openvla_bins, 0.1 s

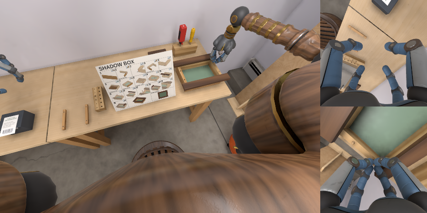R 400 -335 864, 0 42 91, -28 -87 40, 9, tips 0 -14 179, 14 0 179, 0 15 179, -14 0 179. L -687 -119 538, 0 42 91, -99 9 -4, 85, tips 0 53 179, 53 0 179, 1 -52 178, -52 0 178. Base. Camera 743, 0 -42 -91

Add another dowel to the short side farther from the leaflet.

128 128 128 128 128 128 1 128 129 128 128 128 128 128 128 128 128 128 128 128 128 128 128 128 128 111 128 128 128 128 128 128 128 128 128 128 128 128 128 128 128
